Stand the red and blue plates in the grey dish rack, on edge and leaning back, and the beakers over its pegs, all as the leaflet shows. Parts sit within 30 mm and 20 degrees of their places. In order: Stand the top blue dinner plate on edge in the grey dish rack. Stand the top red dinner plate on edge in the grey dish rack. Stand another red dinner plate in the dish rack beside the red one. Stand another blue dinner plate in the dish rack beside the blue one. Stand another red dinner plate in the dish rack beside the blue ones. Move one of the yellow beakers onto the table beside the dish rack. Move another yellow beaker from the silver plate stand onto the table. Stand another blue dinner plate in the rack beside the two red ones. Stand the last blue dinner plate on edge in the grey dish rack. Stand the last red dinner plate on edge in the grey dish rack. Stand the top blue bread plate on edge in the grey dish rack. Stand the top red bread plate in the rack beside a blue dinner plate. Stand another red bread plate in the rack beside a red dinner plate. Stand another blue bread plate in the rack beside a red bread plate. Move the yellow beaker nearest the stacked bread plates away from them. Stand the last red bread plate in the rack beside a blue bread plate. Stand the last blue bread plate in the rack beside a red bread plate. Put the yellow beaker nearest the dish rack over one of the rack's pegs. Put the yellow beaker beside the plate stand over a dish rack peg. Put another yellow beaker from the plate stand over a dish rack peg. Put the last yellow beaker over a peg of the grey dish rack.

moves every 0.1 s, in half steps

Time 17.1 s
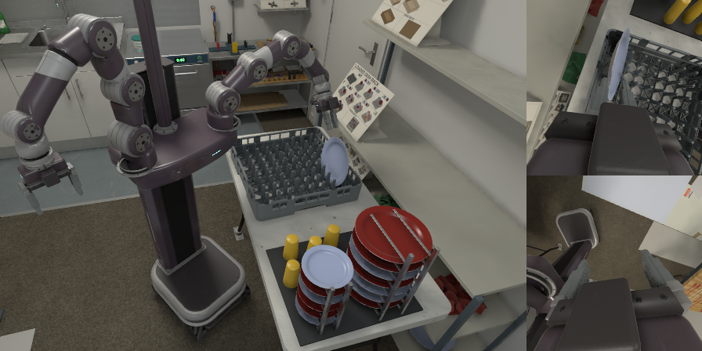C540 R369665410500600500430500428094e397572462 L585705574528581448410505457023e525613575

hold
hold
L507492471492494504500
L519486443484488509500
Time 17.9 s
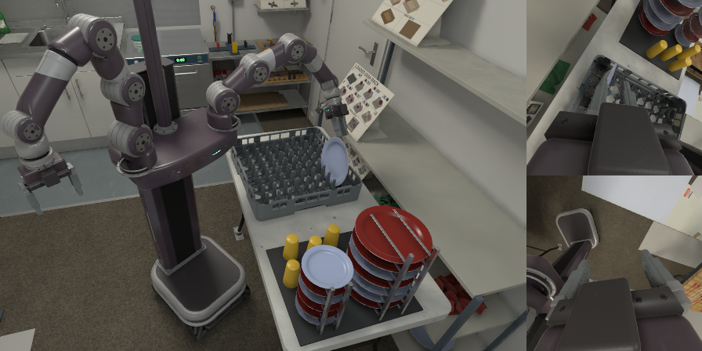C540 R369665410500600500430500428094e397572462 L593701551526573437418482445028e530613567

L519488400472482520500
L514490399471482522500
L510492401473484523500
L506492403473484523504
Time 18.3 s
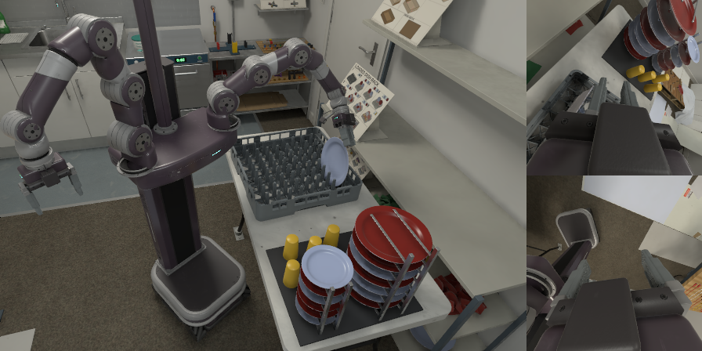C540 R369665410500600500430500428094e397572462 L596699531523564427430459442032e534614559

L504494404473484523500
L501494405473484523500
L500494406475486524500
L497494407475486524504
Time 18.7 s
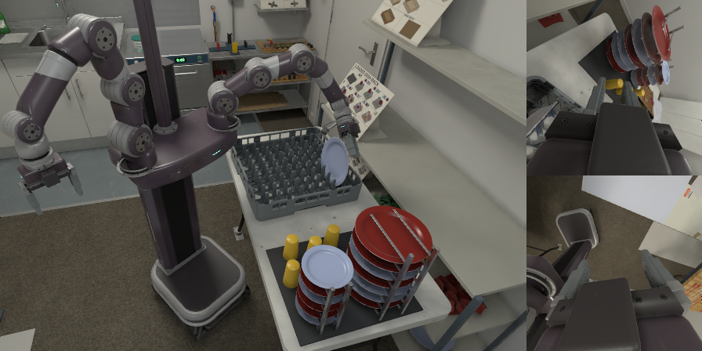C540 R369665410500600500430500428094e397572462 L597698511522553418445437445036e537617551

L495494406473486526500
L494492407473486526500
L495492410475486527500
L494492412475486527500
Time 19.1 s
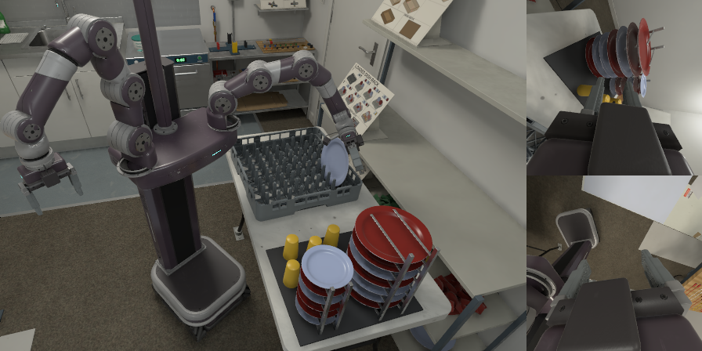C540 R369665410500600500430500428094e397572462 L596697492521542412465419453036e540619542

L492492411475486527500
L492492411475486527500
L494492407475486527500
L495492406478486526500
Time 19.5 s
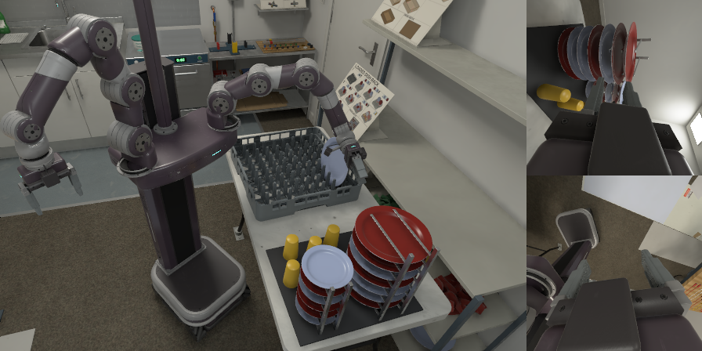C540 R369665409500600500430500428094e397572462 L595696472522531408486407466036e541622532

L499496403478486526500
L504500404479486524500
L506502415482486519500
L505504434488490514500
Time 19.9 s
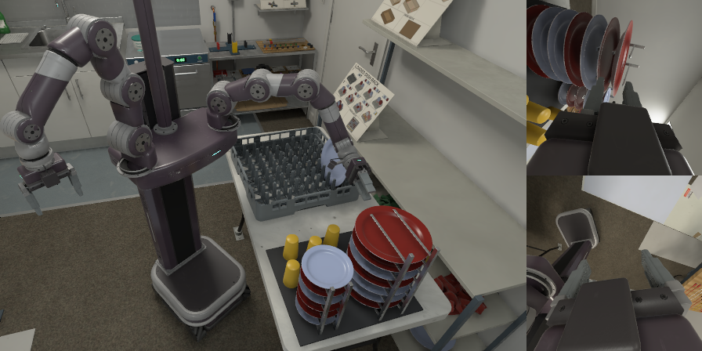C540 R369665409500600500430500428094e397572462 L597696454526523406504403478036e541627519

L503502463493494507500
hold
hold
hold
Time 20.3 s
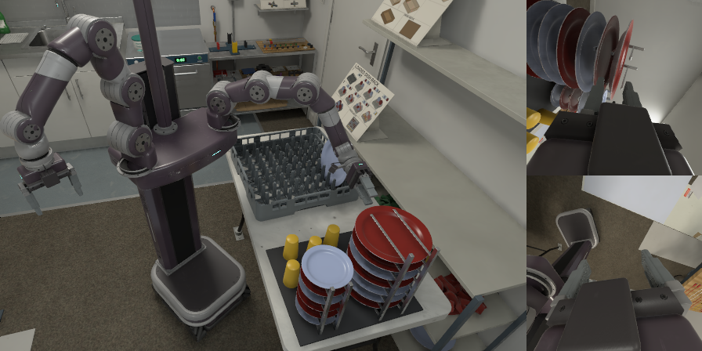C540 R369665409500600500430500428094e397572462 L597697451527521406506402480036e541629516

hold
hold
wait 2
L499498504
hold
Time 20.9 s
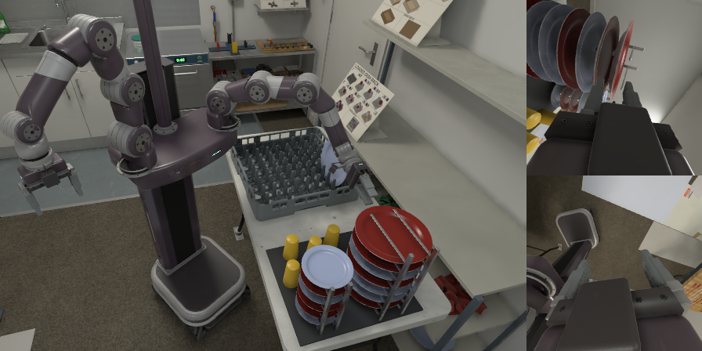C540 R369665409500600500430500428094e397572462 L597697451528521406506402480036e541629516

L498498503
hold
hold
L501500481500500500490
L501504462
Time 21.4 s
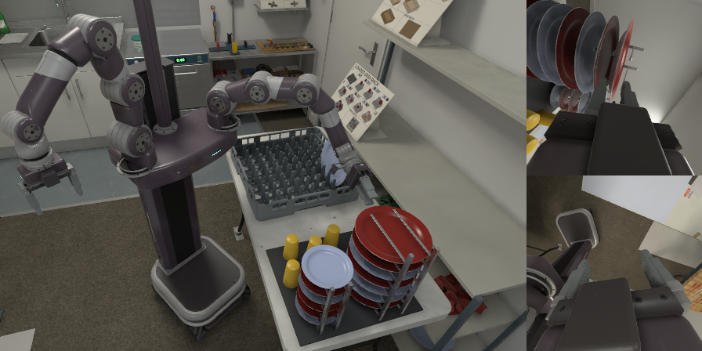C540 R369665410500600500430500428094e397572462 L597697448527521406506402480026e541630516

L503508456
L506506466501500498500
L506504473
L506502480
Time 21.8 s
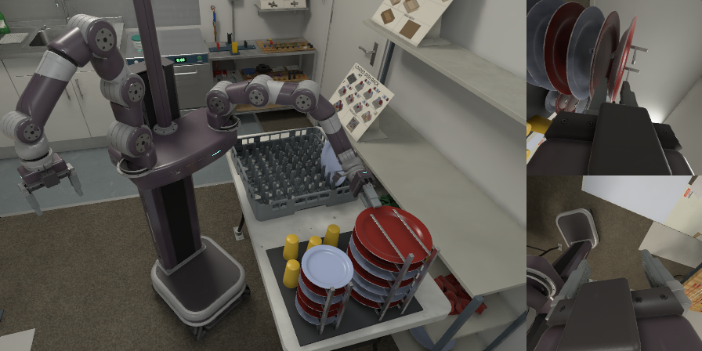C540 R369665409500600500430500428094e397572462 L599699442527521406506402479026e540633511

L501502488
hold
L499496502
L499496502500500500474
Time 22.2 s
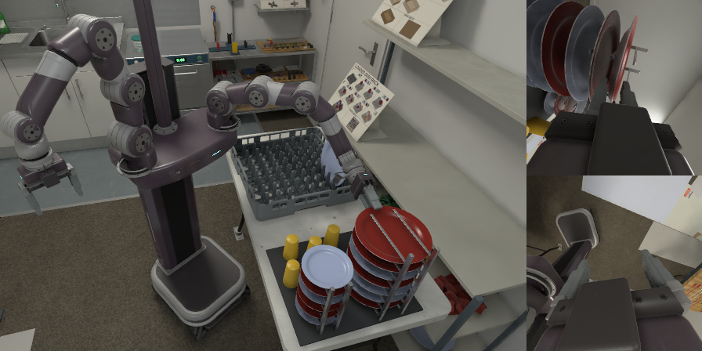C540 R369665409500600500430500428094e397572462 L599699440527522406506402479026e540634510

hold
hold
L499498502
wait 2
L493490517498502499500
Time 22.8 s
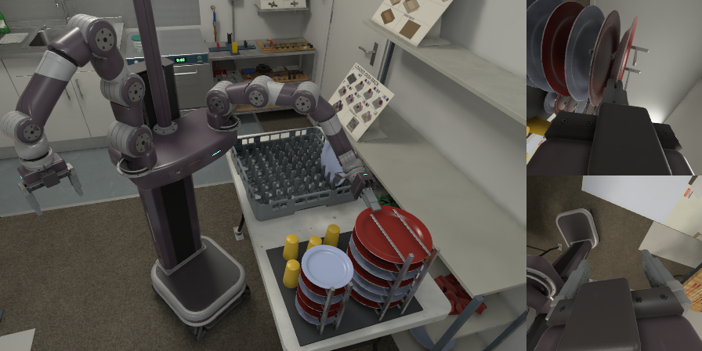C540 R369665409500600500430500428094e397572462 L599699440527522406506402479003e540634510

L487484534496504499500
L481484557494508498500
L476490575496514499500
L474492593497522501500
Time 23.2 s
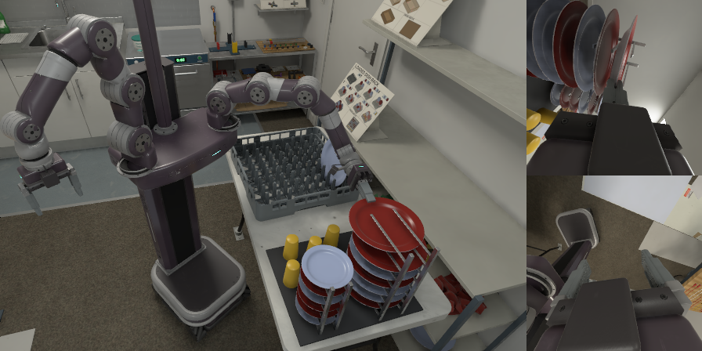C540 R369665409500600500430500428094e397572462 L596697451522520404504402481003e541631517

R499500502 L474496605497526501500
L475496610498530499500
L476496612498532499500
L479496611498534499500
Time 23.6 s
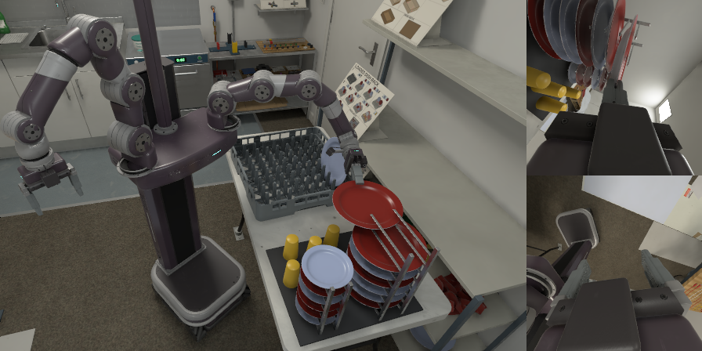C540 R369665409500600500430500428094e397572462 L590697473500520402500402480003e544633532

L479498611499532497500
L481500612505522489500
L485502613510512481500
L486504615515506474500
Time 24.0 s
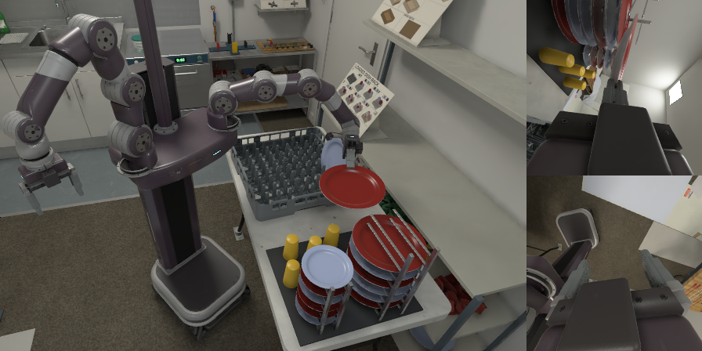C540 R369665409500600500430500428094e397572462 L587698496485525404489403476003e545637546

L486504615517506471500
L482504613517506471500
L484504612518508469500
L482504613519508467500
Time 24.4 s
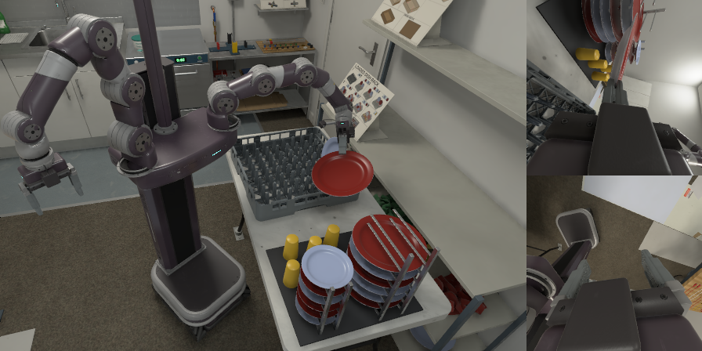C540 R369665410500600500430500428094e397572462 L585699517488539409471411466003e541631558

L484504612521508468500
L484504612521508468500
L483502609520508470500
L481502608520508470500
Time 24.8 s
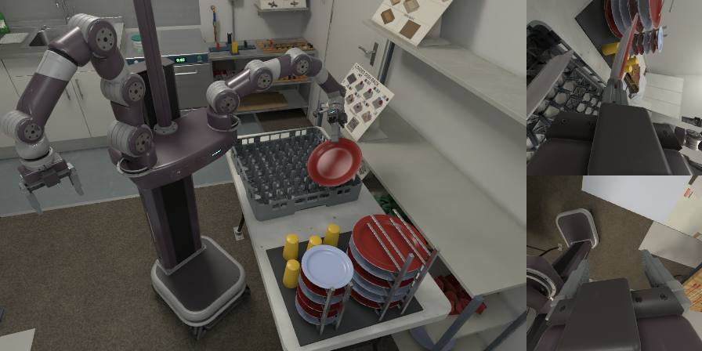C540 R369665410500600500430500428094e397572462 L581701543494556417448428455003e535626568

L480500609521508468500
L480498609521510468500
L480492609521510468500
L481490608523508469500
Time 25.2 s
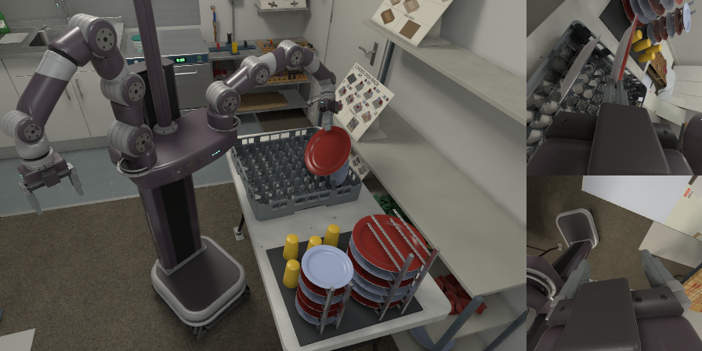C540 R369665410500600500430500428094e397572462 L578701565503569427430449449003e528621577

L481484608523508469500
L480476607523510469500
L478470605523510469500
L477468603522510471500
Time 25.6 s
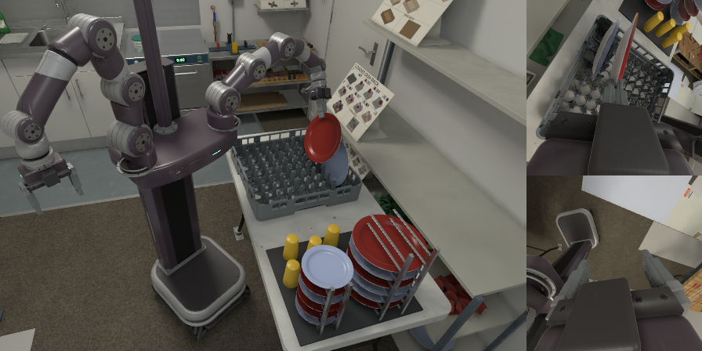C540 R369665410500600500430500428094e397572461 L574698585514577438420472447003e520616584

L480468599523510472500
L481462598526510472500
L481460593527510474500
L485466584528512480500
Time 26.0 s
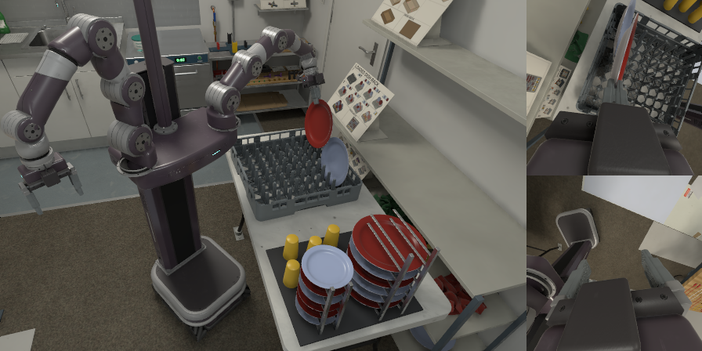C540 R369665410500600500430500428094e397572461 L570691606525583450413497451003e513613589

L491480571530514487500
L500506550527512492500
L506524530521510497500
L506522513512506501500
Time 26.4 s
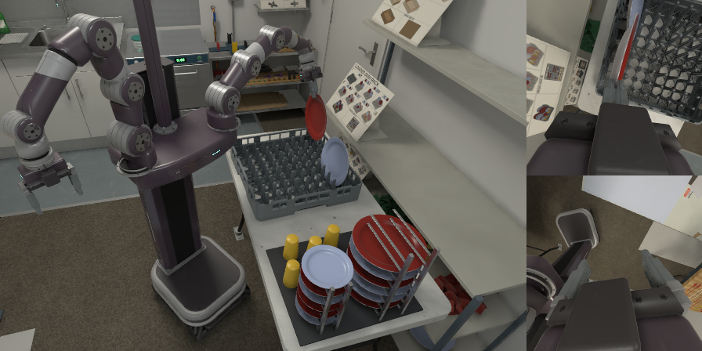C540 R369665410500600500430500428094e397572462 L569691620529590466409514461003e512613590

hold
L499498497
hold
L498496496498500499500
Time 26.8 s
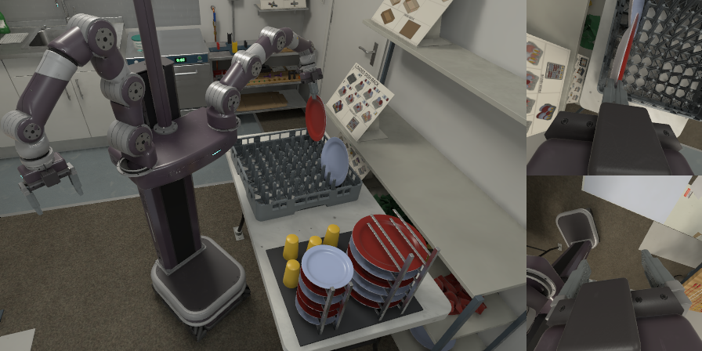C540 R369665410500600500430500428094e397572461 L570692621528590468409515462003e512614590

hold
hold
hold
hold
L501496496
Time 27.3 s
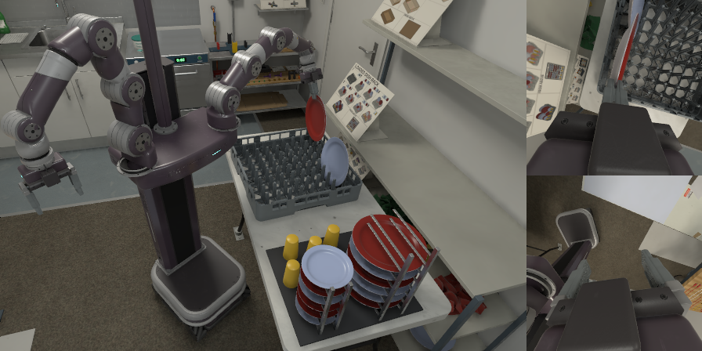C540 R369665410500600500430500428094e397572461 L570692621528590467409515462003e512614590

L499498494
L499498494
hold
L499496497
hold
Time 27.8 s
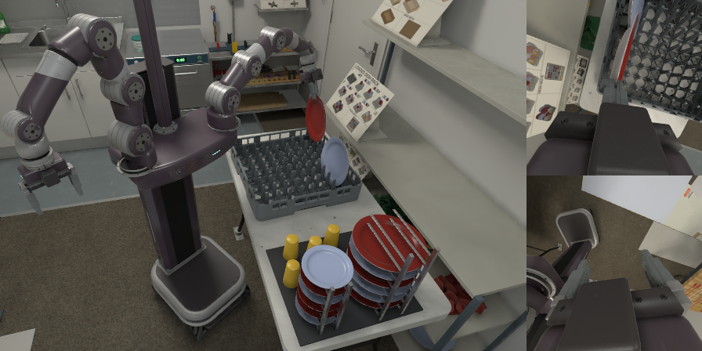C540 R369665410500600500430500428094e397572461 L570692620528590467409515462003e512614590

L498510499
L497536498500498500500
L497560498501498503500
L500570500
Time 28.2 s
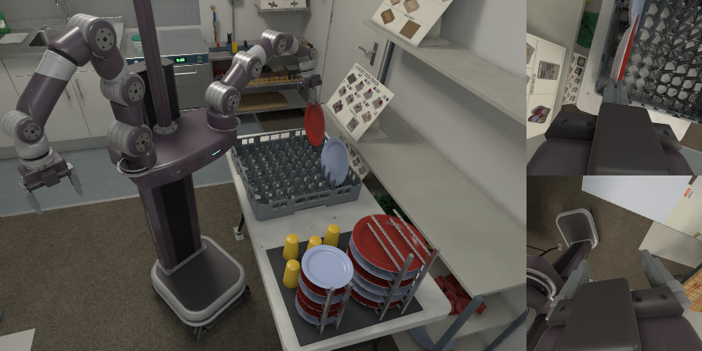C540 R369665410500600500430500428094e397572462 L569701620527591468409513462003e513617591

L504566501499500504500
L506558499498500506500
L506546499498500506500
L504534501497500505500
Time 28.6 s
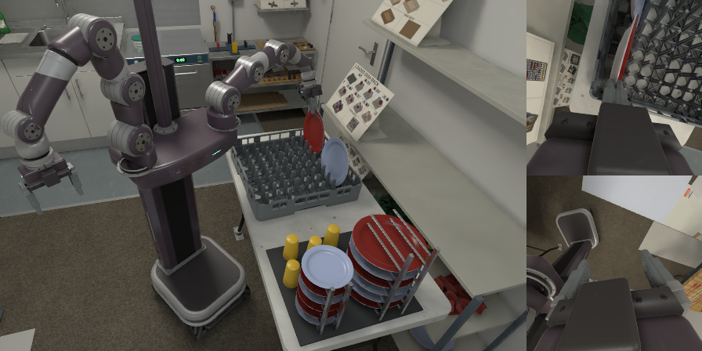C540 R369665410500600500430500428094e397572461 L571713621523591466408509462003e516627593

L504522501499500504520
hold
hold
hold
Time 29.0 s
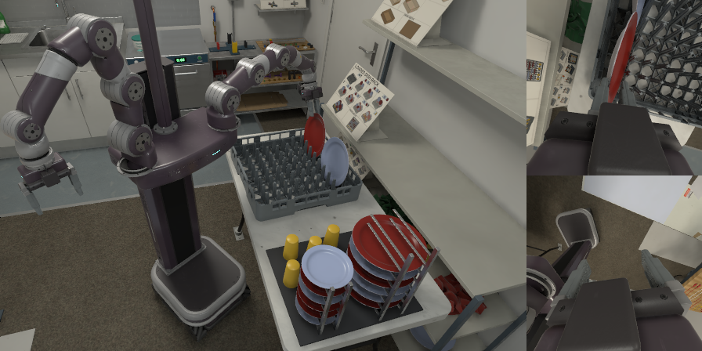C540 R369665410500600500430500428094e397572461 L571715621522592466408508462023e518631594

hold
hold
hold
L493472507
L488444514498498499500
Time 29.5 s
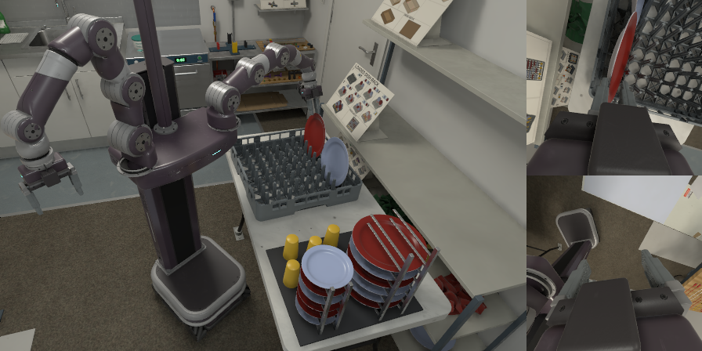C540 R369665410500600500430500428094e397572462 L571712622522592466408508461023e517631594

L494432508489490495500
L508440488479482491500
L527456463472478491500
L541470441470478495503
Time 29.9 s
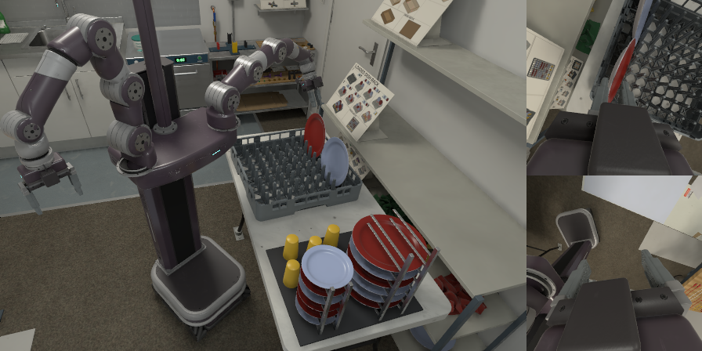C540 R369665410500600500430500428094e397572462 L574701618531585457414506449023e515626595

L556486422468478498500
L564496408468480501500
L564506401472482503500
L563508398472484506500
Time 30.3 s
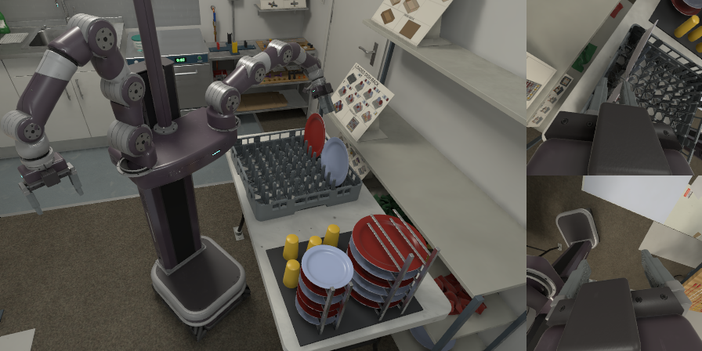C540 R369665410500600500430500428094e397572462 L587701600537575445422493438026e520626590

L561510397472484506500
L557512396474486507503
L552512396475486509500
L548510395475488509504
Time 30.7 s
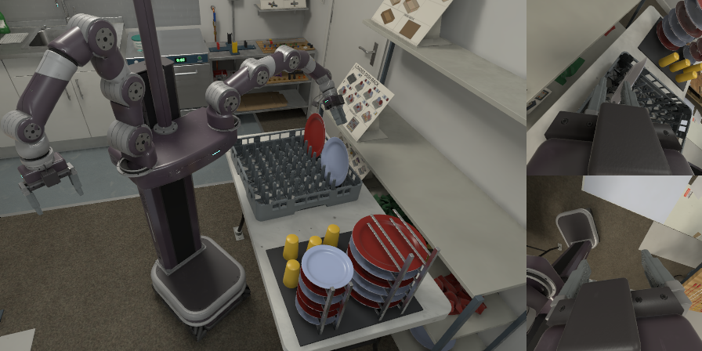C540 R369665410500600500430500428094e397572462 L598704580539566436430476433031e527629583

L541510391476488511500
L536510387475488512500
L530510386476488515500
L524510384475490517503
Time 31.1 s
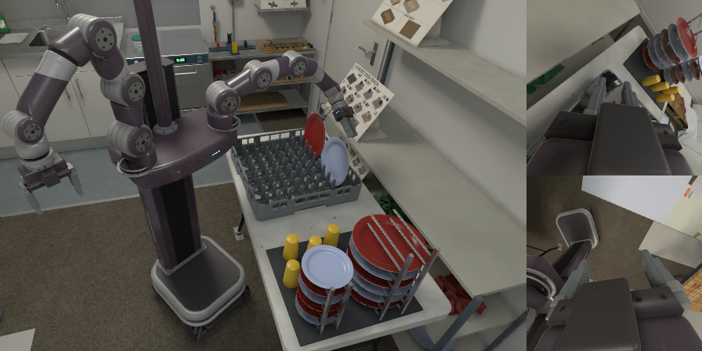C540 R369665410500600500430500428094e397572462 L606706557538558428439458433034e534631574

L515508383476492518500
L508508383476492518500
L501506383478492519500
L495504384477494521500
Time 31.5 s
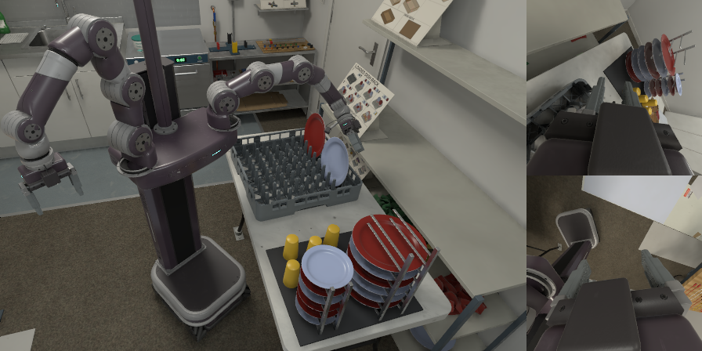C540 R369665410500600500430500428094e397572462 L608707533535551421449440438034e538632563

L489500382476494522500
L485500382477494523503
L481498384477496523500
L476498384477496523500
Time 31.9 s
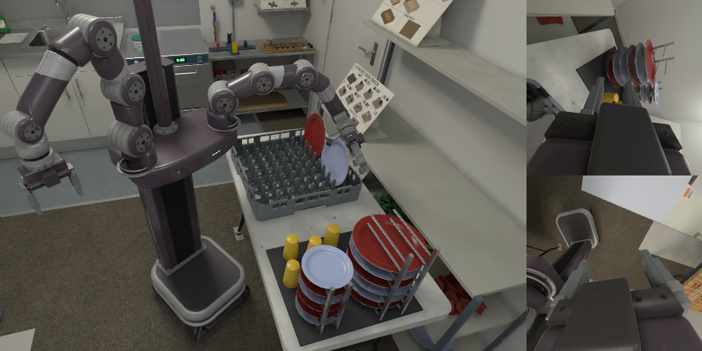C540 R369665410500600500430500428094e397572462 L606707512531544416461425447037e541632552

L474498384479496524500
L474496384479496524500
L473496386478494526500
L471496385478494526500
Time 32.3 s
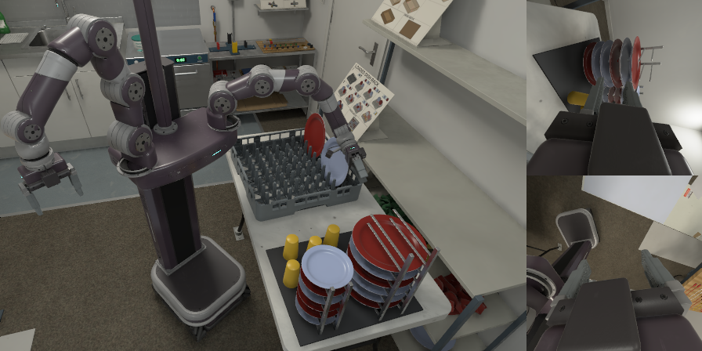C540 R369665409500600500430500428094e397572462 L601707486527535410480411460037e543632539

L471496385479494524500
L474496387480494523500
L479500390480494523500
L485502396481492521500
